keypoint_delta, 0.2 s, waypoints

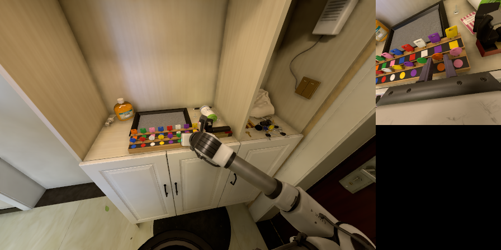R 4 408 439, -26 56 79, 97 17 20, 26. Base. Head -12 38. Camera 460, 0 61 79, 100 0 0

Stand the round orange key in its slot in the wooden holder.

R500500500487498497513502503 B500500500 E500500
